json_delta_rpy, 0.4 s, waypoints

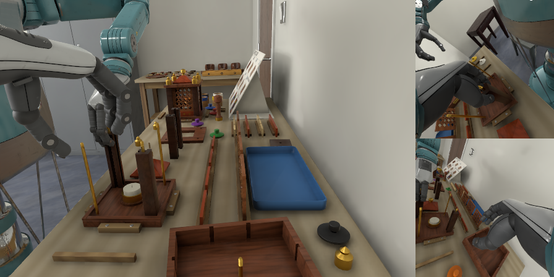R 422 -206 1058, 2 36 -93, 74 62 26, 47, tips 15 16 124, 24 78 126, 6 78 126. L 317 60 958, 1 1 -100, 2 100 1, 21, tips 14 -28 124, 23 -65 125, 6 -65 125. Base. Camera 590 -494 1153, -9 94 -34, 100 8 -5

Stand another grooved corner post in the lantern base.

{"right": {"position": {"x": 0.1, "y": 0.2, "z": 0.4}, "thumb": {"thumb_x": 0.1, "thumb_y": -0.2, "thumb_z": 0.0}, "index": {"index_x": 0.0, "index_y": 0.5, "index_z": 0.0}, "middle": {"middle_x": 0.0, "middle_y": 0.5, "middle_z": -0.1}}, "left": {"position": {"x": -0.1, "y": 0.0, "z": 11.9}, "grip": 0.37, "thumb": {"thumb_x": 0.1, "thumb_y": 9.4, "thumb_z": 0.0}, "index": {"index_x": 0.0, "index_y": -10.3, "index_z": -0.3}, "middle": {"middle_x": 0.0, "middle_y": -9.6, "middle_z": -0.1}}, "base": {"forward": -0.1, "left": 0.2, "turn_left": 0.0}}
